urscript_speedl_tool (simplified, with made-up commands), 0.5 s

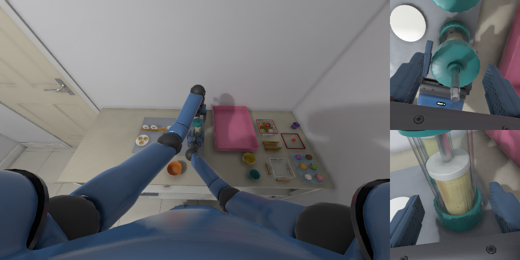R 14 781 532, 15 35 92, 99 0 -16, 84. L 18 658 555, 1 100 1, 99 -1 -11, 76. Base. Camera 834, 0 81 58, 100 0 0

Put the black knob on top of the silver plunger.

right: speedl(in_tool([0.116, 0.021, -0.149, 0.29, 0.25, -0.08]), a=5)
right: rq_move(134)
left: speedl(in_tool([0.022, -0.049, -0.003, -0.20, 0.11, -1.69]), a=5)
left: rq_move(95)
set_base([0.000, 0.000, 0.000])
